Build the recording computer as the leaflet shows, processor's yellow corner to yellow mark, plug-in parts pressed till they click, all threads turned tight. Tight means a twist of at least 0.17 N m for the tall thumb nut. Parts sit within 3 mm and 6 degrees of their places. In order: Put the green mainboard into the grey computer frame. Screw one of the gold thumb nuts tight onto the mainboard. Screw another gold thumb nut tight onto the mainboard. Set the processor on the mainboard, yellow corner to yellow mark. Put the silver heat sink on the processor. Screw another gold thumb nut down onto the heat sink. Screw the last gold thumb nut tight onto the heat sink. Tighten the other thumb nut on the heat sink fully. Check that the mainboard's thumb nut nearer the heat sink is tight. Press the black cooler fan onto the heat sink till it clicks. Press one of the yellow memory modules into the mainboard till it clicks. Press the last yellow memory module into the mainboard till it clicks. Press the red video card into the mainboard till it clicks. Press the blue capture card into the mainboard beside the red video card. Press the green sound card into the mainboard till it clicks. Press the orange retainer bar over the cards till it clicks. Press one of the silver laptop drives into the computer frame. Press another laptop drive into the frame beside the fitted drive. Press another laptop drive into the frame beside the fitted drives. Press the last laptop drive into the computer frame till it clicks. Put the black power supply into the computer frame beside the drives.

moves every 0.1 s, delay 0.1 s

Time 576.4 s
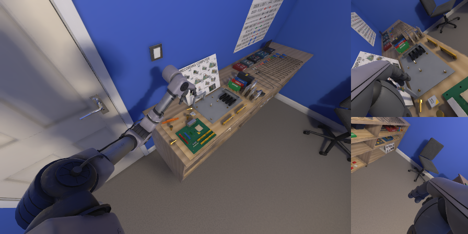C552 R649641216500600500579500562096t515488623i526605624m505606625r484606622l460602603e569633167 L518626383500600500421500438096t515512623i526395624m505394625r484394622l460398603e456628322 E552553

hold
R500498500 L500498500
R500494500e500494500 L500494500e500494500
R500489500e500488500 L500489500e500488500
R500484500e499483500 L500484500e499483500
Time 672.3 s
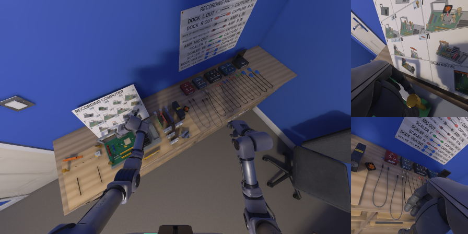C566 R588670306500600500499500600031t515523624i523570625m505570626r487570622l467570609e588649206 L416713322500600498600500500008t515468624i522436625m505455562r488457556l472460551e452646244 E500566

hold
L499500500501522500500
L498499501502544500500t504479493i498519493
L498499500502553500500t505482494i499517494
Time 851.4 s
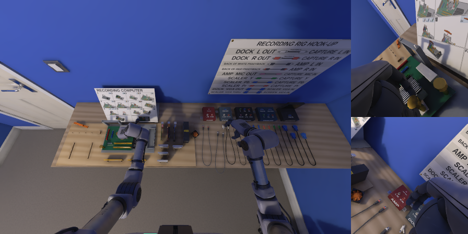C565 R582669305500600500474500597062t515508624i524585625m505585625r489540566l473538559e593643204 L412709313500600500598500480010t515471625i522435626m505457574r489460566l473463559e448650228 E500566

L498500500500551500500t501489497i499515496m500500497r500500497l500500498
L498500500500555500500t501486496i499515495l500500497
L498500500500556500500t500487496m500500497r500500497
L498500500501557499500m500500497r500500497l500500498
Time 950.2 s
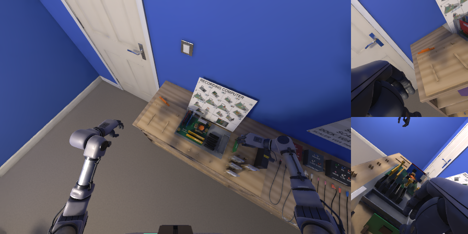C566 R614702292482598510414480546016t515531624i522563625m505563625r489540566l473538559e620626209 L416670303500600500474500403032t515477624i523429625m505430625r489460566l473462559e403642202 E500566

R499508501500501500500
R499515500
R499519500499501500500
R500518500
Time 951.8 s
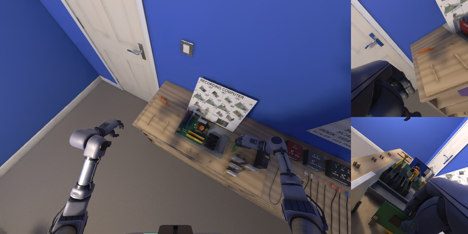C566 R614712292483598510415480548004t515538625i521557625m505557625r489540566l473538559e614632214 L416670303500600500474500403032t515477624i523429625m505430625r489460566l473462559e403642202 E500566

Rt500502499i500497500m500499500
Rt502518493i499492497m500493496r500500499l500500499
Rt505534482i499485492m500486491r500500497l500500497
Rt507542474i498479488m500480487
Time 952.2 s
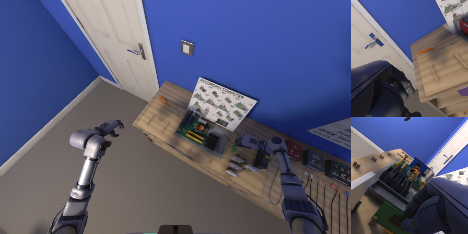C566 R614712292483598510415480548000t514540625i521554626m505554625r489540565l473538559e614632214 L416670303500600500474500403032t515477624i523429625m505430625r489460566l473462559e403642202 E500566

Rt508539476r500500497l500500498
Rr500500497l500500498
Rl500500498
Rr500500497l500500498
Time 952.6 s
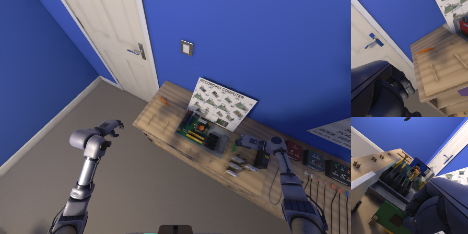C566 R614712292483598510415480548000t514544623i521554625m505554625r489540561l473538556e614632214 L416670303500600500474500403032t515477624i523429625m505430625r489460566l473462559e403642202 E500566

R500499501
R500490501r500501497l500501498
R500480501
R497469501
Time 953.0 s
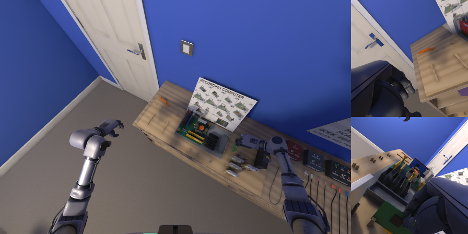C566 R614709292483598510415480548000t514544623i521554625m505554625r488541558l473538553e615631213 L416670303500600500474500403032t515477624i523429625m505430625r489460566l473462559e403642202 E500566

R490464505500500500500m500480487r500501499l500501498
R476471513
R461483521
R452490525
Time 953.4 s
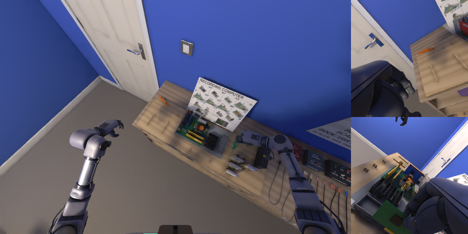C566 R607697296484598510415481548000t514544623i521554625m505554625r488542556l472539551e620627208 L416670303500600500474500403032t515477624i523429625m505430625r489460566l473462559e403642202 E500566

R452491526
R452491526
R452491526
R453491525
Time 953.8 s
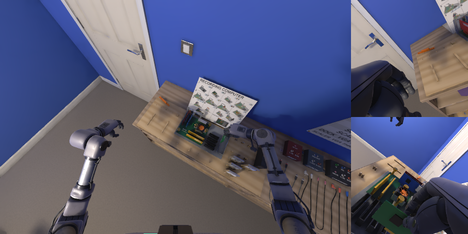C566 R586693306483598509415481548000t514544623i521554625m505554625r488542556l472539551e608637213 L416670303500600500474500403032t515477624i523429625m505430625r489460566l473462559e403642202 E500566

R452490526
R453491526500499499500
R452491526
R452491526
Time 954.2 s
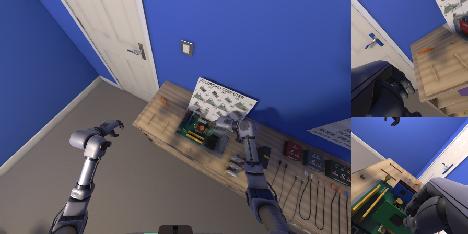C566 R566690317484598509414481548000t514544623i521554625m505554625r488542556l472539551e590646222 L416670303500600500474500403032t515477624i523429625m505430625r489460566l473462559e404642202 E500566

R453491525
R455494524
R458499523
R466509518
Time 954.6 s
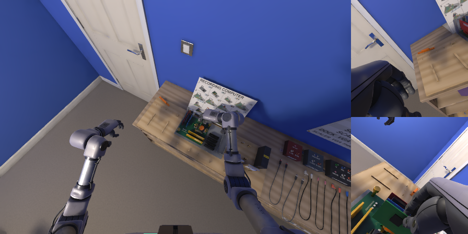C566 R549687326484598509414481548000t514544623i521554625m505554625r488542556l472539551e569648234 L416670303500600500474500403032t515477624i523429625m505430625r489460566l473462559e404642202 E500566

R473517514
R482526509
R489531506t509537477i498478488r500501499l500501500
R495528502
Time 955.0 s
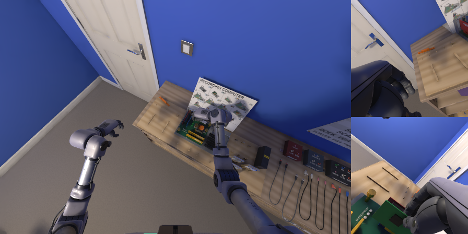C566 R536695333484598509414481548000t514544623i521554625m505554625r488542556l472539551e558647240 L416670303500600500474500403032t515477624i523429625m505430625r489460566l473462559e404642202 E500566

R498520501
R501510500
R501503500
hold
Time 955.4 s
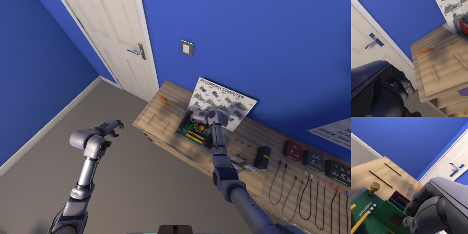C566 R535702333484598509414481548000t514544623i521554625m505554625r488543555l472540551e557646242 L416670303500600500474500403032t515477624i523429625m505430625r489460566l473462559e403642202 E500566

hold
R500500500500500499500
R501501502499500498500
R502502503498499497500
R503503504498498496500
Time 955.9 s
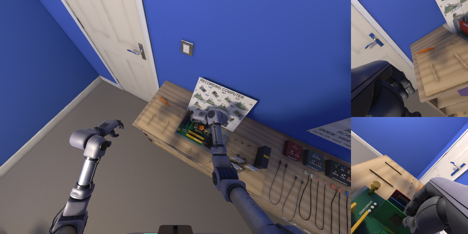C566 R536703334486599508414483548000t514544623i521554625m505554625r488543555l472540551e556646242 L416670303500600500474500403032t515477624i523429625m505430625r489460566l473462559e403642202 E500566

R503503503499498496500
R502502502500499497500
hold
R500503500
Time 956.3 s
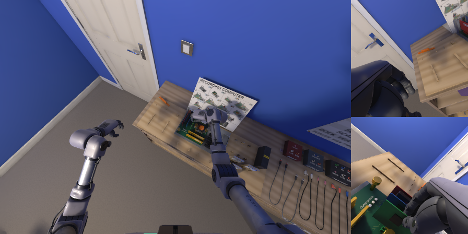C566 R537704335490599507412488546000t514544623i521554625m505554625r488543555l472540551e556644245 L416670303500600500474500403032t515477624i523429625m505430625r489460566l473462559e403642202 E500566

R500504500
R500505500
R500505500
hold
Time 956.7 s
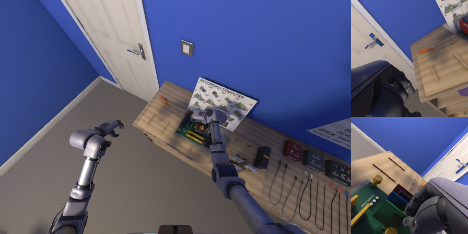C566 R537706335490599507412488546000t514544623i521554625m505554625r488543555l472540551e555644245 L416670303500600500474500403032t515477624i523429625m505430625r489460566l473462559e403642202 E500566

hold
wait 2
R500500500500500501500
R501501500502499504500
R502502500504499507500
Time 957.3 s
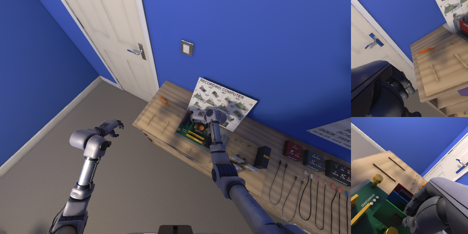C566 R537706335490599507412488546000t514544623i521554625m505554625r488543555l472540551e556644245 L416670303500600500474500403032t515477624i523429625m505430625r489460566l473462559e403642202 E500566

R502502499504499508500
R501502499503499506500
R500504499502500503500
R499506498
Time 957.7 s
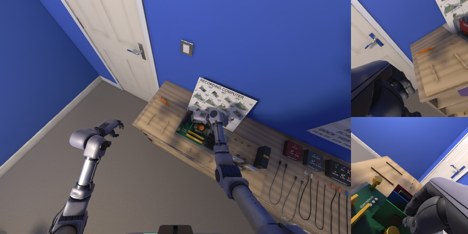C566 R537707335481597511413477544000t514544623i521554625m505554625r488543555l472540551e560644245 L416670303500600500474500403032t515477624i523429625m505430625r489460566l473462559e403642202 E500566

R499508497t509536479i498477488m500479487
R499510496
R499512495
R499500499500500500500t507538476i498479489m500481488
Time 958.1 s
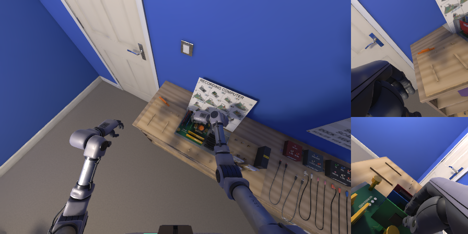C566 R537707335479597513413476544000t515544623i521554625m505554625r488543555l472540551e560645244 L416670303500600500474500403032t515477624i523429625m505430625r489460566l473462559e403642202 E500566

hold
hold
hold
hold
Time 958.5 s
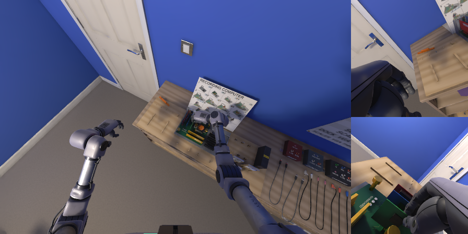C566 R537707335479597513413476544000t514544623i521555625m505554625r488543555l472540551e560645244 L416670303500600500474500403032t515477624i523429625m505430625r489460566l473462559e403642202 E500566

hold
R500500500499500500500
Rt506530484i499483493m500485492
Rt502511496i500494498m500495498
Rt500499500i500501500m500501500
hold
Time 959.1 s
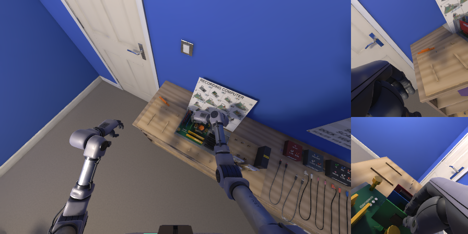C566 R537707335480597512413476544000t514544623i521555625m505554625r488543555l472540551e560644244 L416670303500600500474500403032t515477624i523429625m505430625r489460566l473462559e403642202 E500566

R500501500t500500499
Rt500500499i500500499m500500499
Rt500498500i500502500m500502500
Rt500492501i501506500m500506500r500499503l500499502
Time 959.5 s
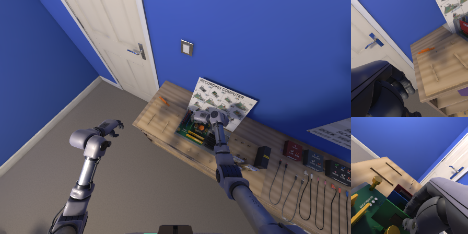C566 R537707335480597512413476544000t514542623i521557625m505556625r488543555l472540551e560644244 L416670303500600500474500403032t515477624i523429625m505430625r489460566l473462559e403642202 E500566

Rt501490501r500497506l500499504
Ri500503500m500503500r500498507l500499504
R500498500t501497500i500499500m500499500r500499506l500499505
R500490500t501500501r500500504l500499504
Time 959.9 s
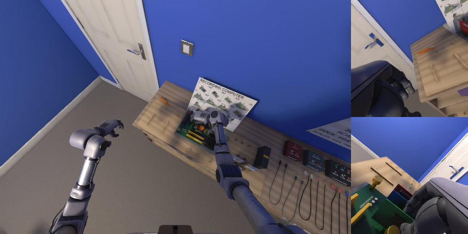C566 R537707335479597512413476544014t515533624i522562625m505562625r489540562l473539555e560644244 L416670303500600500474500403032t515477624i523429625m505430625r489460566l473462559e403642202 E500566

R503481499500501500500m500499500r500500503l500499503
R512473492499506499500l500499502
R524469484497512498500
R532470477495517497500
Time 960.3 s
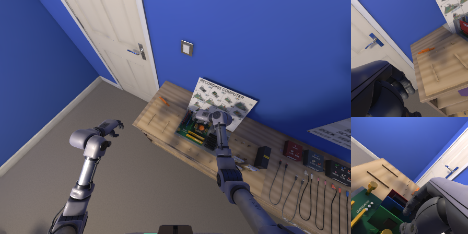C566 R541698333481597512416478549012t515533625i522561625m505560625r489541566l473538559e561646240 L416670303500600500474500403032t515477624i523429625m505430625r489460566l473462559e403642202 E500566

R537470475495519497500
R539470474495520497500
R539471474495520496500
R539471474494521496500
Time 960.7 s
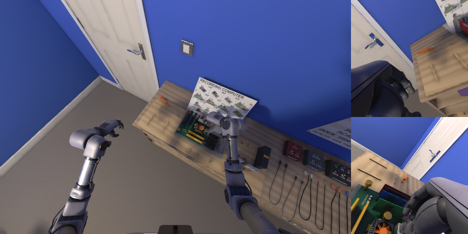C566 R556685322489599510432485572012t515533625i522561625m505560625r489541566l473538559e569651224 L416670303500600500474500403032t515477624i523429625m505430625r489460566l473462559e403642202 E500566

R540470473494521497500
R540471474495520497500
R540471474495520496500
R535477477495518496500
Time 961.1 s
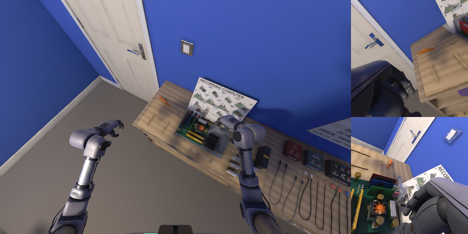C566 R571674312495600505453493588012t515533625i522561625m505560625r489541566l473538559e583650212 L416670303500600500474500403032t515477624i523429625m505430625r489460566l473462559e403642202 E500566

R529485481496515497500
R517498489497509499500
R508508495498504499500
R502508499
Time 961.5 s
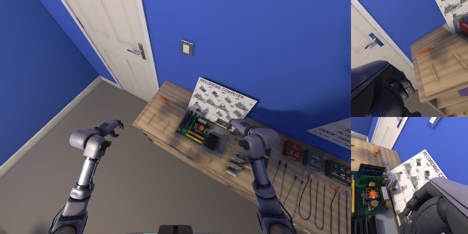C566 R584668304500600500473500596012t515533625i522561625m505560625r489541566l473538559e596644204 L416670303500600500474500403032t515477624i523429625m505430625r489460566l473462559e403642202 E500566

R500504499500500500500
hold
hold
B501500499
B506497492
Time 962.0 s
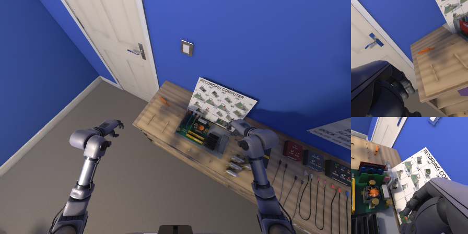C566 R584670304500600500473500596012t515533625i522561625m505560625r489541566l473538559e596645203 L416670303500600500474500403032t515477624i523429625m505430625r489460566l473462559e403642202 E500566

B515490479
B526483464
B536476451
B544470439
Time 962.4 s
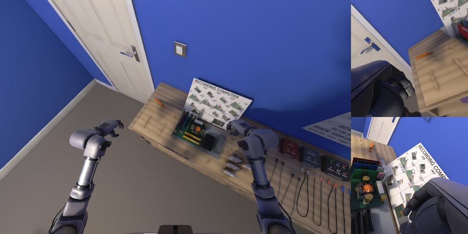C566 R580670302500600500476500597012t515533625i522561625m505560625r489541566l473538559e589644201 L412670306500600500471500404032t515477624i523430625m505430625r489460566l473462559e397642205 E500566

B549466432
B551465428
B552464426
B551464427
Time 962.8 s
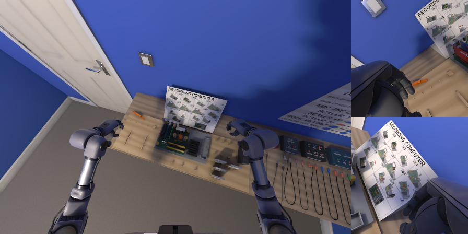C566 R585674298500600500479500598012t515533625i522561625m505560625r489541566l473538559e592649197 L418674306500600500469500405032t515477624i523430625m505430625r489460566l473462559e399646206 E500566

B548467433
B541472443
B534478453
B523485467
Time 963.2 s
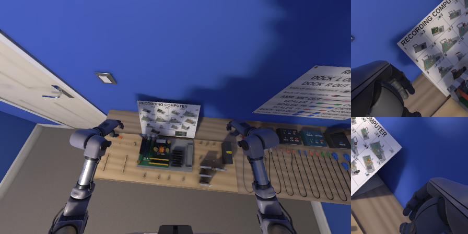C566 R589669303500600500476500597012t515533625i522561625m505560625r489541566l473538559e598644202 L421670307500600500472500404032t515477624i523429625m505430625r489460566l473462559e405642206 E500566

B513492481
hold
hold
hold
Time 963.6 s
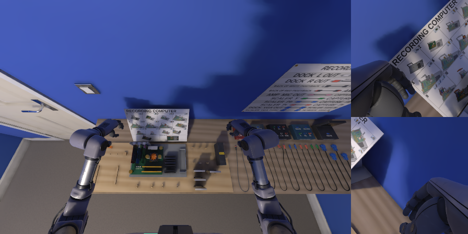C566 R585669304500600500473500596012t515533625i522561625m505560625r489541566l473538559e597643203 L417669303500600500474500403032t515477624i523429625m505430625r489460566l473462559e404641202 E500566

hold
hold
hold
L493505499t500497500i500504500m500503500
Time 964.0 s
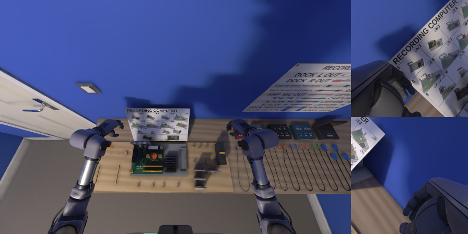C566 R584673304500600500473500596012t515533625i522561625m505560625r489541566l473538559e596648204 L416673303500600500475500403032t515477624i523429625m505430625r489460566l473462559e404645202 E500566

L484512498t500496500i500503500m500502500
L474520496t501482496i499509498m500508498r500500498l500500499
L467525495501501500500t500499500i500501500m500502500r500500501l500500501
L461529493t500496499i500504499m500503499r500500501l500501500
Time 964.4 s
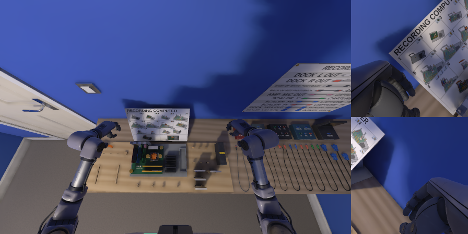C566 R584673304500600500473500596012t515533625i522561625m505560625r489541566l473538559e596647204 L409679302500600500474500403016t516466623i522436625m505435624r489460565l473462559e398641199 E500566

L458530493501501500500t499507502i500497501m500498501l500500501
L459530494501501500500
L458531493501501500500
L458532493501501500500
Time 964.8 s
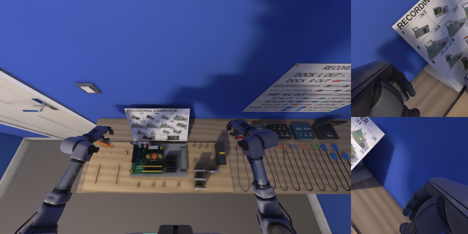C566 R584673304500600500473500596012t515533625i522561625m505560625r489541566l473538559e597647204 L392692299500600501473501404023t515472624i522434625m505434625r489460566l473462560e387632196 E500566

L458531493
L458531494501501500500
L460530494
L466530495
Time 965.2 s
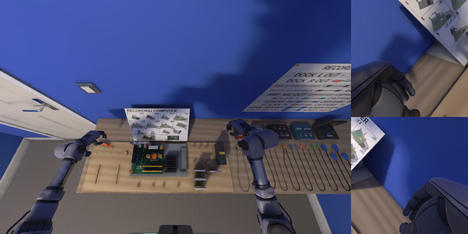C566 R584673304500600500473500596012t515533625i522561625m505560625r489541566l473538559e596648204 L374705296501600502471502404024t515472624i522433625m505434625r489460566l473462560e384629198 E500566

L473528496
L484523497
L493517499500501501500
L499509500
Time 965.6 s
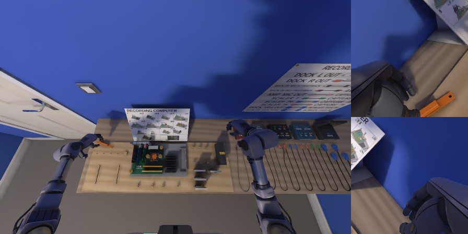C566 R584673304500600500473500596012t515533625i522561625m505560625r489541566l473538559e596648204 L364715295501600502471502404024t515472624i522433625m505434625r489460566l473462560e386632206 E500566

L500503500
hold
hold
L500507500500499500500
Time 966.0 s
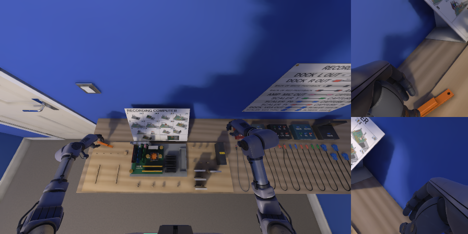C566 R584673304500600500473500596012t515533625i522561625m505560625r489541566l473538559e596648204 L364718295500600502470502404024t515472624i522433625m505434625r489460566l473462560e388633207 E500566

L500514500499499500500
L502518500
L501517500
L500516499
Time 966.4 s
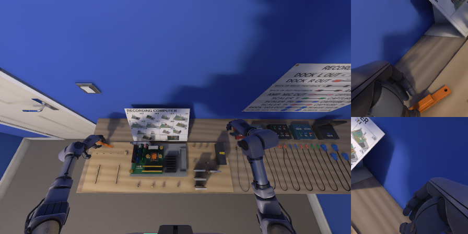C566 R584673304500600500473500596012t515533625i522561625m505560625r489541566l473538559e596648204 L364723294500600501471501404024t515472624i522433625m505434625r489460566l473462560e390635210 E500566

L499512500
L500507501
hold
hold
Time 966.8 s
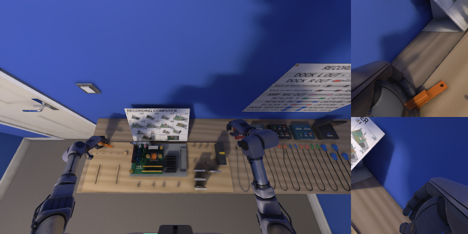C566 R584673304500600500473500596012t515533625i522561625m505560625r489541566l473538559e596648204 L364728294500600501471501404024t515472624i522433625m505434625r489460566l473462560e393637214 E500566

Lt500497500i500502500m500501500
Lt500494500i499505500m500504500
Li499506500
Lt500495500i499506500m500504500
Lt500496500i499506500m500504500
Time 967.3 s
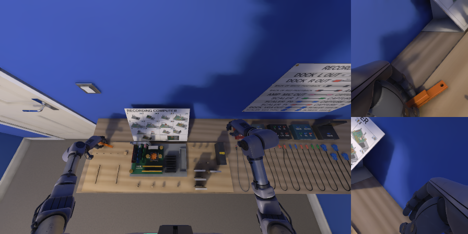C566 R584673304500600500473500596012t515533625i522561625m505560625r489541566l473538559e596648204 L364728294500600501471501404015t515468624i522438626m505437625r489460566l473462560e393637214 E500566

Lt500496500i499506500m500504500
Lt501500500i500501500m500504501
Lm500505500
Lt500497499i500505499m500501500
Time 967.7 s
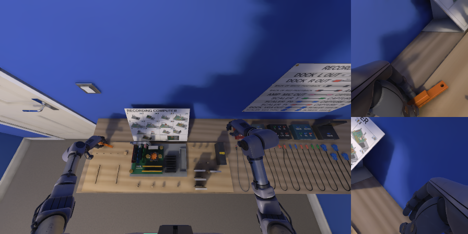C566 R584673304500600500473500596012t515533625i522561625m505560625r489541566l473538559e596648204 L364728295500600501471501404009t515466625i521442626m505441625r489460566l473462560e393637214 E500566

Lt501484495i499510497m500504497r500500498l500500499
Lt502473490i499515495m500509495r500500497l500500497
Lt504467485i499518492m500513493r500500497
Lr500500497l500500497
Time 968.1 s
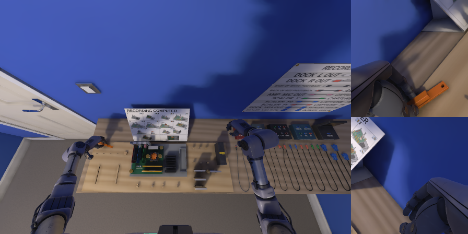C566 R584673304500600500473500596012t515533625i522561625m505560625r489541566l473538559e596648204 L364728294500600501471501404007t514465624i521443626m505442625r489460565l473462559e393637214 E500566

Li498519492m500514493r500500497l500500498
Lr500500497l500500498
Lr500500497l500500498
hold
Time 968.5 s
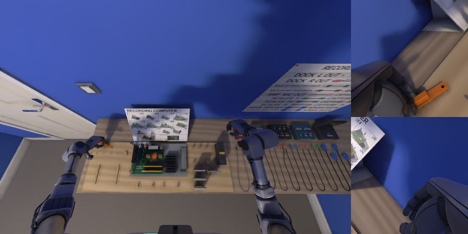C566 R584673304500600500473500596012t515533625i522561625m505560625r489541566l473538559e596648204 L364728294500600501471501404006t514463624i521443626m505442625r489460561l473462555e393637214 E500566

L500499500r500499497l500499498
L500491500
L500480500
L500467499t506470486r500499499l500499498
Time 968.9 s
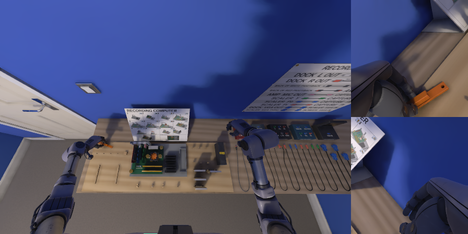C566 R584673304500600500473500596012t515533625i522561625m505560625r489541566l473538559e596648204 L364727294500600501471501404006t514463624i521443626m505442625r488459558l473462553e392637213 E500566

L504459499500499500500
L512458500500498500500
L521462500r500499499l500499499
L531469499500497499500
